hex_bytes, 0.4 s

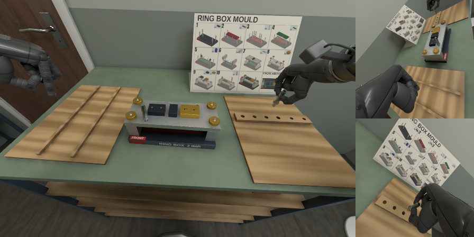R 311 229 310, 1 100 9, 6 -9 99, 2, tips 18 34 106, 19 56 108, 7 45 63, -10 42 56, -22 41 51. L -307 186 261, 0 100 0, -75 0 -66, 0, tips 21 -44 80, 17 -47 124, 6 -43 75, -10 -41 67, -23 -38 60. Base. Head -4 30. Camera 339, 2 72 69, 100 -2 0

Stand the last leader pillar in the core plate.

C647AE750800800800FFF8008008008008008008008008008008008008008008007F9804804800800800FFF800800800800800800800800800800800800800800800800800800800800
